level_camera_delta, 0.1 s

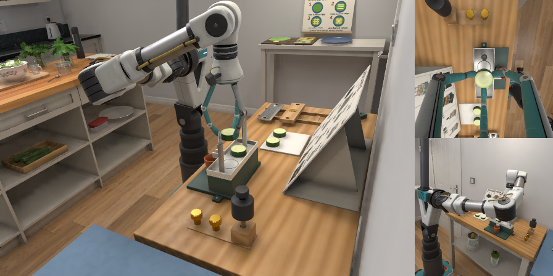R 31 368 769, 0 100 0, -51 0 86, 43, tips 0 -28 199, 24 14 199, -24 14 199. Base. Camera 539, -3 44 89, 100 8 0

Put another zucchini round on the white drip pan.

R494546495500500500485t500508498i489494497m511494497 B500500500
